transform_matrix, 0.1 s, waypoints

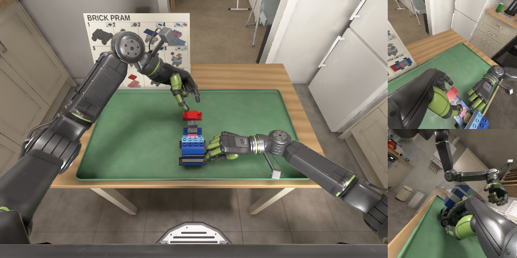R 369 -54 33, -1 70 -71, -1 71 70, 12, tips 15 33 125, 24 61 125, 6 60 126, -10 40 66, -21 39 59. L 472 6 190, -54 -45 -71, -82 46 33, 36, tips 15 -12 124, 15 -82 125, 7 -43 75, -10 -40 66, -21 -39 60. Base. Head 0 55. Camera 95 -1 594, 57 0 -82, 0 -100 0
right matrix: -1.000 -0.010 -0.008 0.369 -0.012 0.713 0.701 -0.054 -0.001 0.701 -0.713 0.033; gripper: 0.012; thumb: 0.015 0.033 0.125; index: 0.024 0.061 0.125; middle: 0.006 0.060 0.126; ring: -0.010 0.040 0.066; little: -0.021 0.039 0.059
left matrix: -0.180 -0.820 -0.543 0.472 -0.764 0.464 -0.448 0.006 0.620 0.334 -0.710 0.190; gripper: 0.036; thumb: 0.015 -0.012 0.124; index: 0.015 -0.082 0.125; middle: 0.007 -0.043 0.075; ring: -0.010 -0.040 0.066; little: -0.021 -0.039 0.060
base: 0.000 0.000 0.000
head: 0.000 0.961

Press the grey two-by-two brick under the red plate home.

right matrix: -1.000 -0.012 -0.010 0.369 -0.016 0.718 0.696 -0.055 -0.002 0.696 -0.718 0.030; gripper: 0.008; thumb: 0.015 0.033 0.124; index: 0.022 0.054 0.124; ring: -0.010 0.041 0.066; little: -0.021 0.039 0.060
left matrix: -0.682 -0.669 -0.295 0.468 -0.623 0.743 -0.244 -0.018 0.383 0.017 -0.924 0.189; thumb: 0.015 -0.011 0.124; middle: 0.007 -0.043 0.074
head: 0.002 0.960
